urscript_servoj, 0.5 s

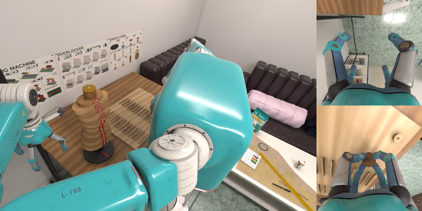R joints 21 83 -85 96 65 -27 -109, 202 -538 59, 1 1 -100, -79 61 0, 23, tips 0 -18 122, 18 0 123, 0 19 123, -19 0 122. L joints 74 66 -64 110 -88 91 -91, 435 265 417, 2 0 -100, -88 -48 -1, 107, tips 0 60 123, 60 0 123, 0 -60 123, -61 0 123. Torso joints 625. Base. Camera 58 477 917, 13 -75 -65, -95 -28 13
servoj([0.3637, 1.4406, -1.4887, 1.6722, 1.1401, -0.4657, -1.9001]) # right
rq_move(208) # right
set_thumb([0.000, -0.018, 0.122]) # right
set_index([0.018, 0.000, 0.123]) # right
set_middle([0.000, 0.019, 0.123]) # right
set_ring([-0.019, 0.000, 0.122]) # right
servoj([1.2857, 1.1452, -1.1158, 1.9232, -1.5303, 1.5869, -1.5967]) # left
rq_move(39) # left
set_thumb([0.000, 0.060, 0.123]) # left
set_index([0.060, 0.000, 0.123]) # left
set_middle([0.000, -0.060, 0.123]) # left
set_ring([-0.061, 0.000, 0.123]) # left
set_torso([0.625])
set_base([0.000, 0.000, 0.0000])

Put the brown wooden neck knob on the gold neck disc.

servoj([0.4916, 1.6441, -1.4229, 2.0317, 1.1402, -0.6802, -1.8708]) # right
rq_move(238) # right
set_thumb([0.000, 0.010, 0.103]) # right
set_index([-0.021, 0.000, 0.089]) # right
set_middle([0.000, -0.021, 0.090]) # right
set_ring([0.019, 0.000, 0.092]) # right
set_middle([0.000, -0.061, 0.123]) # left
set_ring([-0.060, 0.000, 0.123]) # left
set_base([0.000, 0.000, 0.0002])
